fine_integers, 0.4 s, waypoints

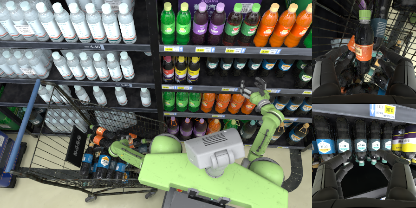R 605 -121 1189, 85 46 -26, -48 88 0, 60, tips 18 -38 147, 18 38 147, -18 38 146, -18 -37 146. L 274 527 651, 45 -5 -89, -81 -43 -39, 76, tips 18 46 147, 18 -46 147, -18 -45 146, -18 46 147. Base. Camera -250 86 2432, 43 17 -88, 27 -96 -5
60486,-12063,118918,-4544,17864,3534,5979,1806,-3803,14681,1842,3776,14668,-1842,3752,14638,-1842,-3730,14646,27392,52704,65120,-24206,15376,-6147,7592,1821,4608,14668,1842,-4584,14679,-1842,-4546,14640,-1842,4589,14652,0,0,0

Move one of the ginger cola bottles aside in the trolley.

60466,-12065,118934,-4542,17861,3532,5956,1805,-3851,14678,1842,3748,14665,-1842,3851,14615,-1842,-3748,14650,28707,54700,60303,-24172,14988,-4772,7605,1820,4583,14618,1842,-4648,14657,-1842,-4581,14640,-1842,4564,14643,4,1,-3
